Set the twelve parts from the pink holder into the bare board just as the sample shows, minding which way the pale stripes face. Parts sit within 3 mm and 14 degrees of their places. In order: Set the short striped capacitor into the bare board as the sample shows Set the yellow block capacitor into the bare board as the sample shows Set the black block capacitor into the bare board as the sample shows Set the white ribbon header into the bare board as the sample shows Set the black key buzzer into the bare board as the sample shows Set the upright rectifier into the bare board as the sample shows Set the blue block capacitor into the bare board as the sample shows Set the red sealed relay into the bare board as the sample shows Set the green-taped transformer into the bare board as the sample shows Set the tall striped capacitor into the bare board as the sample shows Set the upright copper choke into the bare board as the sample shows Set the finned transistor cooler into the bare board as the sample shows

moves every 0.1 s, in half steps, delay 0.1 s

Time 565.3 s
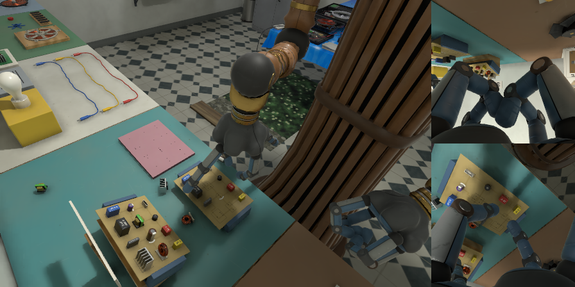C545 R525630356499600504557503418027t500477679i646500657m500523679r354500658e565582442 L575630304424563483559554440000t500505597i506495609m500487626r491504620e715552349

Lt500504565i503504420m500500398r494494403 B507490514
Li505503417m500499399r499494403 B515480530
Li502505419m500505399r497494405 B523470544
Li502504418m500502400r495494403 B529462556
Li503503420m500501398r494494404 B534456564
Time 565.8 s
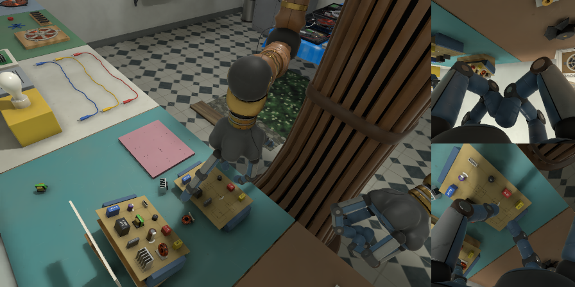C545 R522629352499600504564504423027t500477679i646500657m500523679r354500658e554582441 L576630304426563477564555446000t500505597i506495609m500487626r491504620e710553361

Li504505419m500500399r499494403 B536454567
Lm500505399r497494405 B538454565
Li502505417m500502400r495494403 B536459559
R539494491501498504500 Li504503419m500501398r494494404 B528468551
Li502504417m500500399r499494403 B518478539
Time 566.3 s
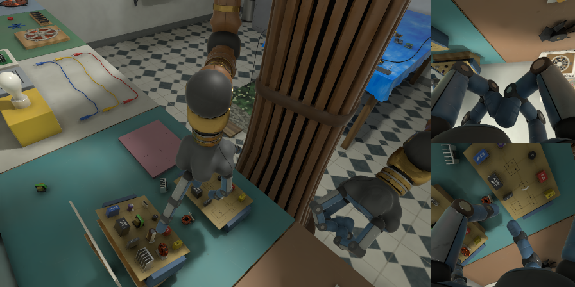C545 R505631338500600503581502441027t500477679i646500657m500523679r354500658e520583433 L569629304435564459576553463000t500505597i506495609m500487626r491504620e696547391

Li506503417m500505399r497494405 B508487523
Li500504419m500502400r495494403
Li504503418m500501398r494494404
Li505503417m500500399r499494403
Li502505419m500505399r497494405
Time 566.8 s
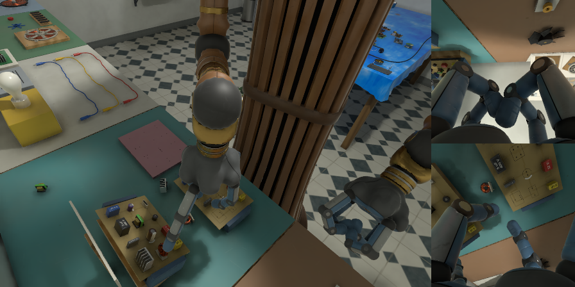C545 R507630333498600503585503448027t500477679i646500657m500523679r354500658e512583428 L574630304438563454578554468000t500505597i506495609m500487626r491504620e691546400

Li502504418m500502400r495494403
Li503503420m500501398r494494404
Li504505419m500500399r499494403
Lm500505399r497494405
Li502505417m500502400r495494403
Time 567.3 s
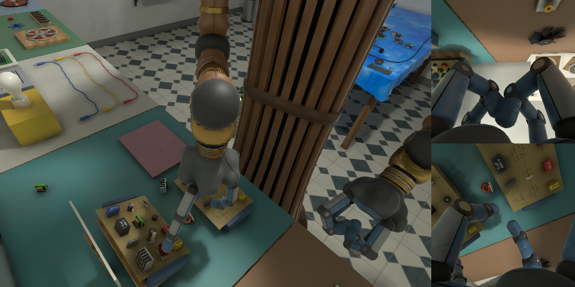C545 R507630332498600503585503448027t500477679i646500657m500523679r354500658e512583428 L573630303438563454578554469000t500505597i506495609m500487626r491504620e690547400

Li504503419m500501398r494494404
L505502496500500500500i502504417m500500399r499494403
Li506503417m500505399r497494405
Li500504419m500502400r495494403
R503500501 Li504503418m500501398r494494404
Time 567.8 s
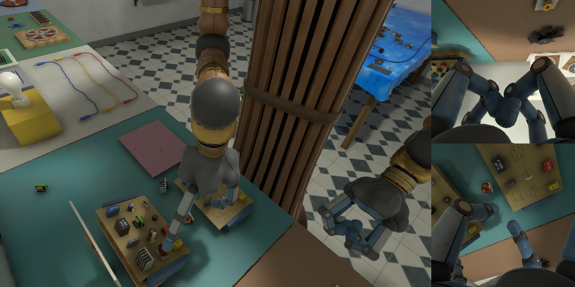C545 R507630332498600503585503448027t500477679i646500657m500523679r354500658e512583428 L573629303438563454578554469000t500505597i506495609m500487626r491504620e690547400

Li505503417m500500398r499494403
Li502505419m500505399r497494405
Li502504418m500503400r495494403
Li503503420m500502401r494494404
Li504505419m500500398r499494403
Lm500505399r497494405
Li502505417m500503400r495494403
Li504503419m500502401r494494404
Li502504417m500500398r499494403
Li506503417m500505399r497494405
Li500504419m500503400r495494403
Li504504418m500502401r494494404
Li505503417m500500398r499494403
Li502505419m500499399r497494405
Li502504418m500505399r495494403
R504502499 Li503503420m500502400r494494404
Li504505419m500501398r499494403
Lm500500399r497494405
Li502505417m500505399r495494403
R504502499 Li504503419m500502400r494494404
R503502497 Li502504417m500501398r499494403
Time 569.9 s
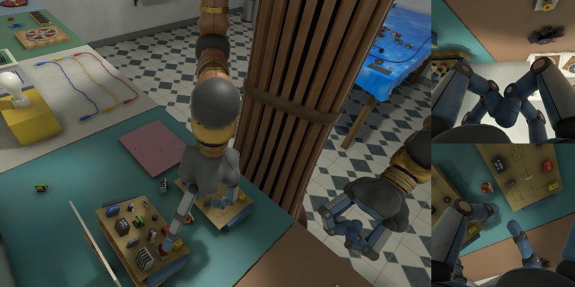C545 R507630332498600503585503448027t500477679i646500657m500523679r354500658e512583428 L573629303438563454578554469000t500505597i506495609m500487626r491504620e690547400

Li506503417m500500399r497494405
R503500497e491502521 Li500504419m500505399r495494403
Re488502520 Li504504418m500502400r494494404
R503500497498500501500 Li505503417m500501398r499494403
Re486502520 Li502505419m500500399r497494405
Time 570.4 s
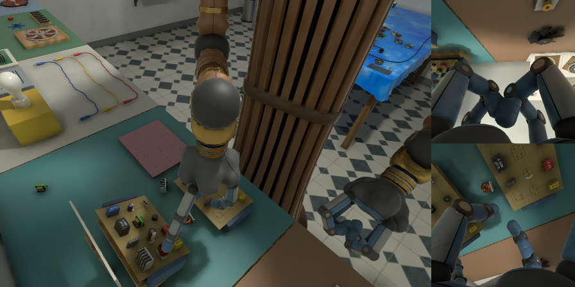C545 R507630332498600503585503448027t500477679i646500657m500523679r354500658e511583428 L573629303438563454578554469000t500505597i506495609m500487626r491504620e690547400

R503502497 Li502504418m500505399r495494403
R503502497 Li503503420m500502400r494494404
Li504505419m500501398r499494403
R501504497e485502523 Lm500500399r497494405
R502504499e496502523 Li502505417m500505399r495494403
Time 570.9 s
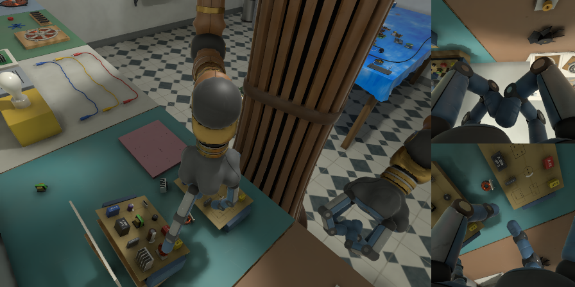C545 R507629331498600502585503448027t500477679i646500657m500523679r354500658e508583428 L573629303438563454578554469000t500505597i506495609m500487626r491504620e690547400

R503506501e506502526 Li504503419m500502400r494494404
Re503502525 Li502504417m500501398r499494403
Re469500519 Lt500504565i506503417m500500399r497494405
Re459498516 Li500504419m500505399r495494403
R504502494e469498514 Li504504418m500502400r494494404
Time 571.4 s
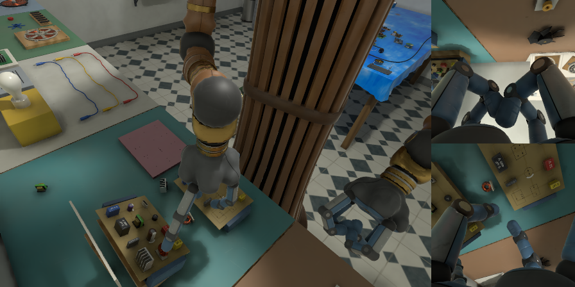C545 R506630332497600502585503448027t500477679i646500657m500523679r354500658e500582428 L573629303438563454578554469000t500505597i506495609m500487626r491504620e690547400

R506502493e470498512 Li505503418m500501398r499494403
R503500492e455494511 L505504502i502505419m500500399r497494405
Re449492511 Li502504418m500505399r495494403
R502500493502500499500e444490511 Li503503420m500502400r494494404
R500500496e442488512 Li504505419m500501398r499494403
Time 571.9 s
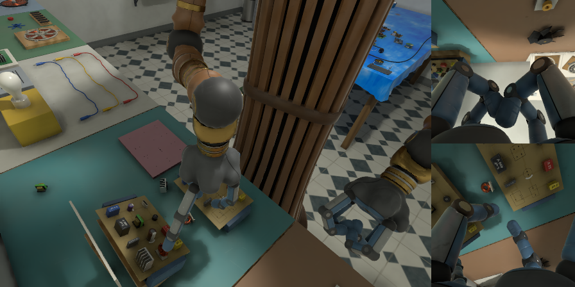C545 R507630332498600502585503448027t500477679i646500657m500523679r354500658e491580427 L573629303438563454578554469000t500505597i506495609m500487626r491504620e690547400

Re443486514 Lm500500399r497494405
R501500497e441486514 Li502505417m500505399r495494403
Re439484513 Li504503419m500502400r494494404
Re436482512 Li502504417m500501398r499494403
Re436478512 Li506503417m500500399r497494405
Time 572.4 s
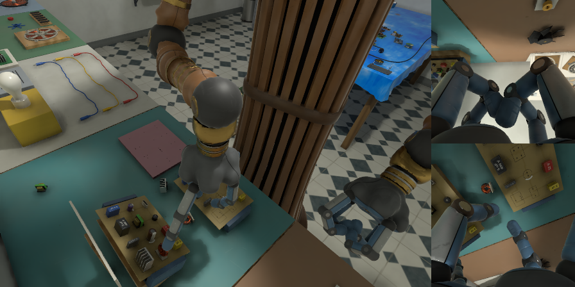C545 R507630333498600503585503448027t500477679i646500657m500523679r354500658e479577424 L573629303438563454578554469000t500505597i506495609m500487626r491504620e690547400

R501500497e436476512 Li500504419m500505399r495494403
Re433474511 Li504504418m500502400r494494404
Re433472509 Li505503418m500501398r499494403
Re435470508 Li502505419m500500399r497494405
R491494499t500495501m500504500e436470517 Li502504418m500505399r495494403
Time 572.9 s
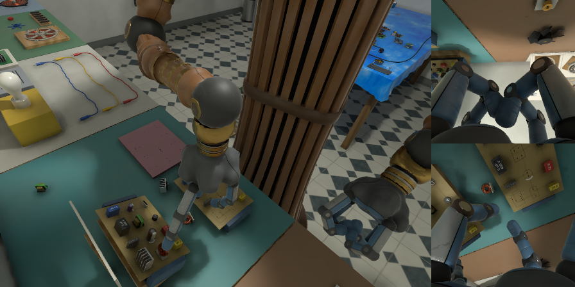C545 R507630333498600503585503448027t500477679i646500657m500523679r354500658e466571419 L573629303438563454578554469000t500505597i506495609m500487626r491504620e690547400

R467482504502494499500 Li503503420m500502400r494494404
R442466510499490498500t500497500 Li504505419m500501398r499494403
R420452514499486498500 Lm500500399r497494405
R406446517501484497500 Li502505417m500505399r495494403
R400446518502484499500 Li504503419m500502400r494494404
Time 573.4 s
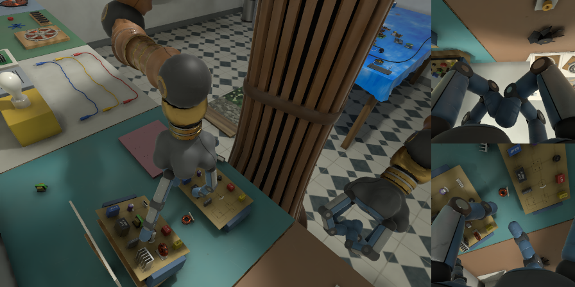C545 R492621336498600502589502455035t500473679i646500657m500527679r354500658e452564421 L573629303438563454578554469000t500505597i506495609m500487626r491504620e690547400

R396452519500484500500 Li502504417m500501398r499494403
R393460518500484500500 Li506503417m500500399r497494405
R391470519502484499500 Li500504419m500505399r495494403
R388478522502482499500 Li504504418m500502400r494494404
R387488523500482500500 Li505503418m500501398r499494403
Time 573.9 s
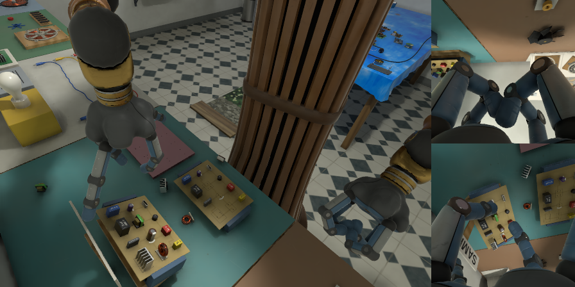C545 R461610341499600502596501470035t500473679i646500657m500527679r354500658e434551432 L573629303438563454578554469000t500505597i506495609m500487626r491504620e690547400

R387496523500482500500 Li502505419m500500399r497494405
R387504523500482500500 Li502504418m500505399r495494403
R388516520498484501500 Li503503420m500502400r494494404
R391528519498484501500 Li504505419m500501398r499494403
R396542519500484500500e493486554 Lm500500399r497494405
